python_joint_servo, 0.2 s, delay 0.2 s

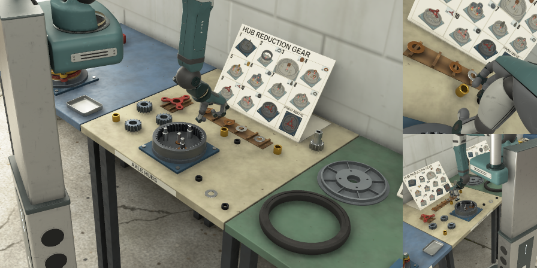R joints -13 83 103 -44 10, 499 126 73, -1 11 -99, 100 9 0, 28, tips 16 17 107, 16 77 107, 6 44 74. Torso joints 969. Base. Camera -263 -1368 1084, 37 76 -54, 91 -42 3
arm.servo_j([-0.233, 1.453, 1.799, -0.761, 0.182])
arm.gripper.move(0.028)
arm.move_thumb(0.016, 0.017, 0.107)
arm.move_index(0.016, 0.077, 0.107)
arm.move_middle(0.006, 0.044, 0.074)
torso.move(0.969)
base.move(0.000, 0.000, 0.000)

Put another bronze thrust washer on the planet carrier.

arm.servo_j([-0.282, 1.567, 1.418, -0.498, 0.214])
